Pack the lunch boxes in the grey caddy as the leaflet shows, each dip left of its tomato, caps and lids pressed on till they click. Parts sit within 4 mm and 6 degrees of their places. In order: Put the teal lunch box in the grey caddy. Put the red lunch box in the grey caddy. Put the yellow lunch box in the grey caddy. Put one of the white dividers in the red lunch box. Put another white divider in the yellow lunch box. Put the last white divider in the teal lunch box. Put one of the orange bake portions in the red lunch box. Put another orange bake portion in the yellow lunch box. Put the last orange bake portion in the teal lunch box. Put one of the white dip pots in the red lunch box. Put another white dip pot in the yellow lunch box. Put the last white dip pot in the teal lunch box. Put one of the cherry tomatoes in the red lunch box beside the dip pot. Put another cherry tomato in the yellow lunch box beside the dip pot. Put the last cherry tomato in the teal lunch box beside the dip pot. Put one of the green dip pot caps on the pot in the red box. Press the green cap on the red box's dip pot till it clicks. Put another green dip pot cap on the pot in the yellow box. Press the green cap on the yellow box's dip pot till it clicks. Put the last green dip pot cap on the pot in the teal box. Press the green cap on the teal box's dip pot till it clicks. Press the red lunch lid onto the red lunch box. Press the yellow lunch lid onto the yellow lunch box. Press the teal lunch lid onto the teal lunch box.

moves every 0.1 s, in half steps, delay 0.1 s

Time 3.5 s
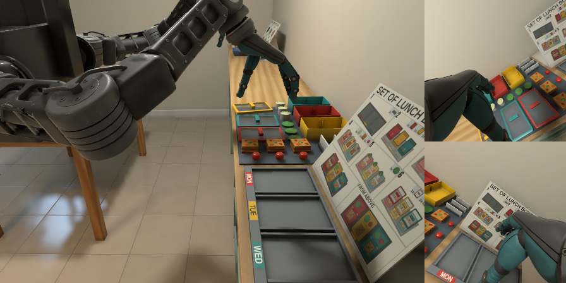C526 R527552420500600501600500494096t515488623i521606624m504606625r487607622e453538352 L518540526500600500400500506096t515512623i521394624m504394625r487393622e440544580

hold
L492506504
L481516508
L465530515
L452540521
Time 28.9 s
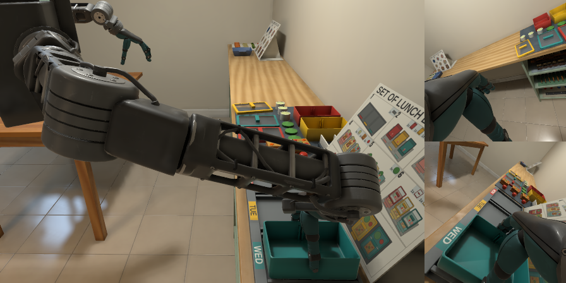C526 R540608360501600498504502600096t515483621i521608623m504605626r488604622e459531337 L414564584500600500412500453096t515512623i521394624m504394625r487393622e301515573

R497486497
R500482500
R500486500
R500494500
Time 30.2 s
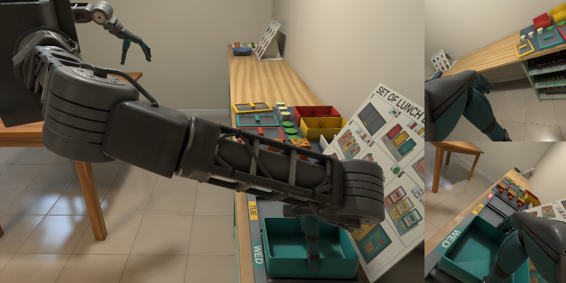C526 R540607360500600505505495600096t514483621i521607624m504605626r487604622e459532337 L414564584500600500412500453096t515512623i521394624m504394625r487393622e301515573

R499514502
hold
R500504500
hold
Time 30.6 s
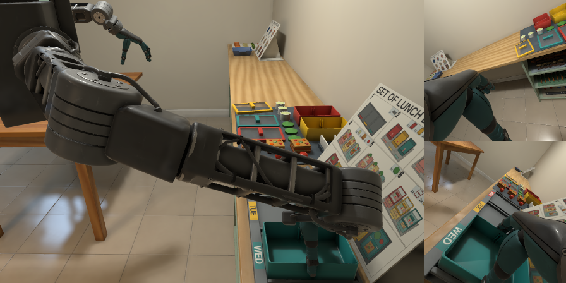C526 R540609360500600505505495600096t515484621i521608623m504605626r487604622e459533337 L414564584500600500412500453096t515512623i521394624m504394625r487393622e301515573

hold
R500502500500500500500t499506501i500493502m500497500r500497501
R500500500t499500500i500499500m500499500r500500501
Rt500497499i500502499m500502499r500502500
Rt500496498i500504498m500504498r500504499
R500498500t500497498i500504498m500504498r500504498
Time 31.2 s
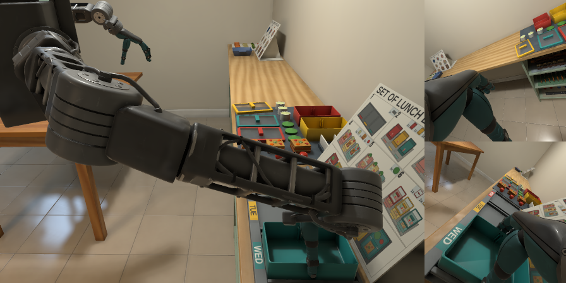C526 R540609360500600505505495600096t515481620i521609623m504607625r487606622e460533337 L414564584500600500412500453096t515512623i521394624m504394625r487393622e301515573

R500496500i500504497m500504497r500504498
R500486500t500501500i500502499m500504498r500505497
R502474501
R503466500m500502499
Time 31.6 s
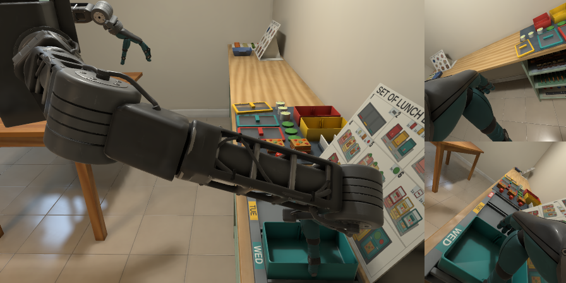C526 R540607360500600505505495600096t515480619i522614620m504612622r487612619e459532337 L414564584500600500412500453096t515512623i521394624m504394625r487393622e301515573

R501468498i500499500
R498480499
hold
hold
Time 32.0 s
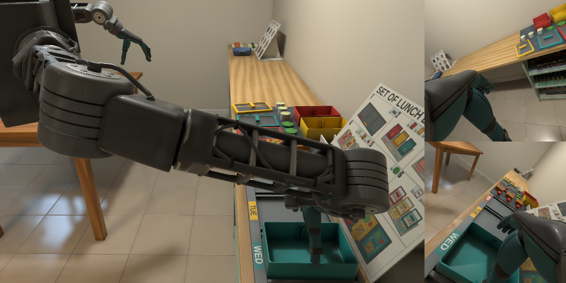C526 R540602360500600505505495600096t515480619i521613620m504613621r487614618e458530336 L414564584500600500412500453096t515512623i521394624m504394625r487393622e301515573

hold
R486502504
R470500512
R452500515
R444500519
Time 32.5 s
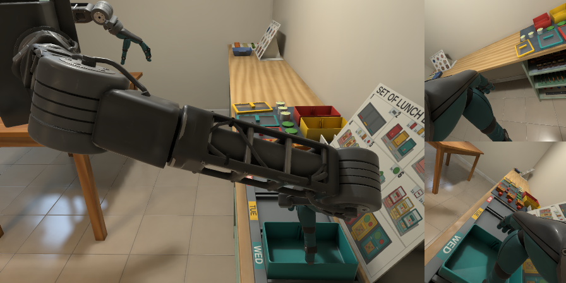C526 R538602361500600505505495600096t515480619i521613620m504613621r487614618e456527335 L414564584500600500412500453096t515512623i521394624m504394625r487393622e301515573

R449500518
R463500514
R479500506
hold
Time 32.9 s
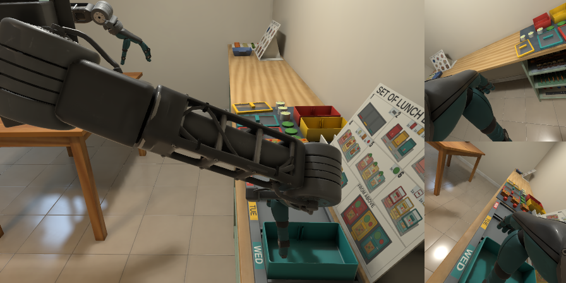C526 R527602365500600505505495600096t515480619i521613620m504613621r487614618e449518332 L414564584500600500412500453096t515512623i521394624m504394625r487393622e301515573

hold
hold
hold
B500500501
B501499506
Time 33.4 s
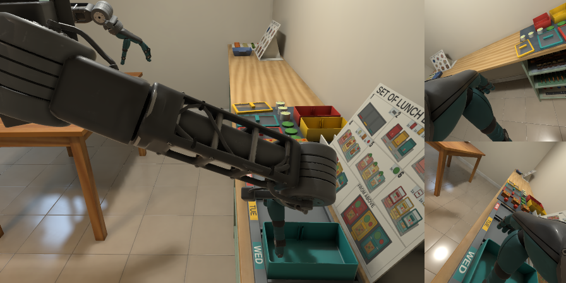C526 R526602365500600505505495600096t515480619i521613620m504613621r487614618e449518332 L414564584500600500412500453096t515512623i521394624m504394625r487393622e301515573

B502498517
B504498530
B506497542
B507495552
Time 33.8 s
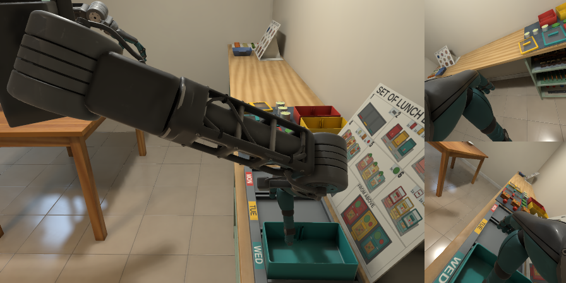C526 R533602375500600505498495600096t515480619i521613620m504613621r487614618e456518336 L407564586500600500415500447096t515512623i521394624m504394625r487393622e296515569

B508493561
R501498498 B509493568
B510492573
B510491576
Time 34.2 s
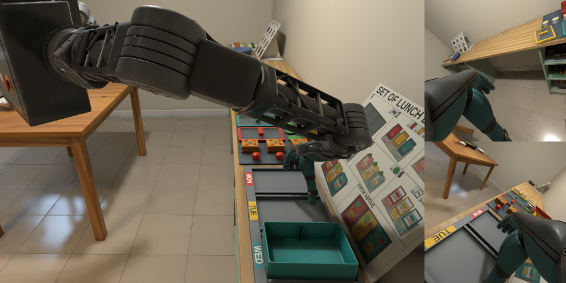C526 R550602405499600505480495598096t515480619i521613620m504613621r487614618e480518351 L387564588500600500427500432096t515512623i521394624m504394625r487393622e282515553

B509490577
B508490577
B507490574
B506490568
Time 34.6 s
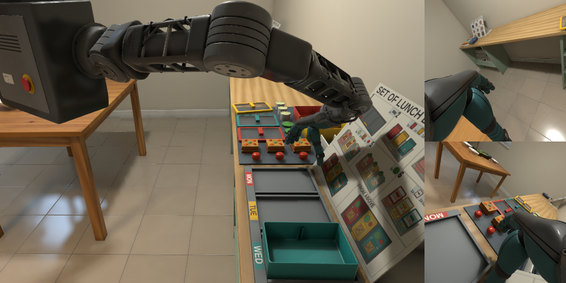C526 R562602445497600504458495590096t515480619i521613620m504613621r487614618e507518376 L361564586500600500444500417096t515512623i521394624m504394625r487393622e267515527

B505491561
B504492553
B503494543
B502496531
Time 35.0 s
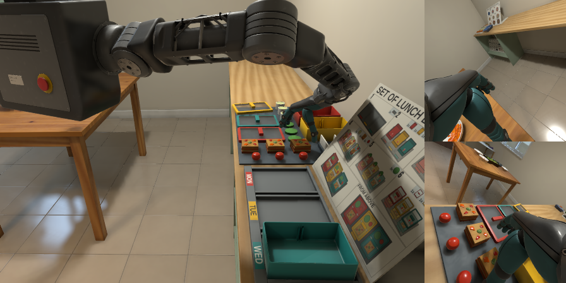C526 R565602476497600504442495582096t515480619i521613620m504613621r487614618e524518400 L343564579500600500460500409096t515512623i521394624m504394625r487393622e260515503

B501497519
hold
hold
hold
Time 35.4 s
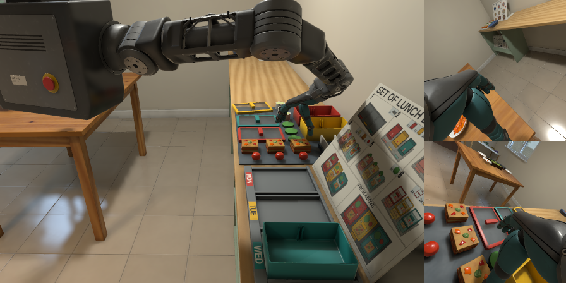C526 R565602484497600504439495579096t515480619i521613620m504613621r487614618e528518409 L338564576500600500464500407096t515512623i521394624m504394625r487393622e259515495

hold
hold
R502500501
R508500512500504500500
R517500527500508500500
